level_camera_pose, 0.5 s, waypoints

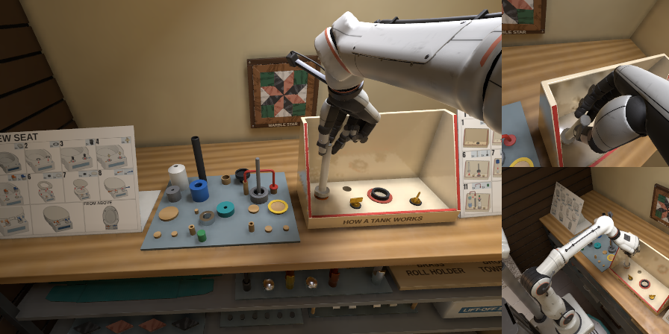R 185 329 587, -21 97 9, 74 10 66, 12, tips 21 51 176, 34 82 178, 8 86 178, -14 57 89, -30 56 80. Base. Camera 531, -3 54 84, 100 5 0
R546582397479597509574510566012t500500500i500500500m500500500r500500500l500500500 B500500500

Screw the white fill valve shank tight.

R546582397491598520600509501012t500499500i500501500r500500499l500500498
